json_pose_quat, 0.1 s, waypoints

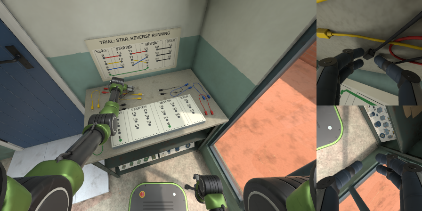R 193 -222 696, 43 -7 -90, 89 -16 43, 23, tips 0 -21 146, 12 19 146, -12 19 146. L 843 230 801, 49 -42 -76, 33 90 -28, 18, tips 0 18 145, 12 -17 147, -12 -17 147. Base. Head 0 53. Camera 106 0 1551, 60 0 -80, 0 -100 0
{"right": {"position": [0.193, -0.222, 0.696], "rotation": [0.168, 0.747, 0.627, 0.147], "gripper": 0.023, "thumb": [0.000, -0.021, 0.146], "index": [0.012, 0.019, 0.146], "middle": [-0.012, 0.019, 0.146]}, "left": {"position": [0.843, 0.230, 0.801], "rotation": [0.287, 0.120, 0.931, -0.190], "gripper": 0.018, "thumb": [0.000, 0.018, 0.145], "index": [0.012, -0.017, 0.147], "middle": [-0.012, -0.017, 0.147]}, "base": [0.000, 0.000, 0.000], "head": [0.000, 0.921]}

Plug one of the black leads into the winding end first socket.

{"right": {"position": [0.193, -0.222, 0.695], "rotation": [0.166, 0.746, 0.628, 0.145], "thumb": [0.000, -0.021, 0.145], "index": [0.012, 0.020, 0.146], "middle": [-0.012, 0.020, 0.146]}, "left": {"position": [0.842, 0.229, 0.798], "rotation": [0.285, 0.120, 0.931, -0.191], "gripper": 0.003, "thumb": [0.000, 0.010, 0.146], "index": [0.012, -0.008, 0.147], "middle": [-0.012, -0.008, 0.147]}, "head": [-0.004, 0.922]}
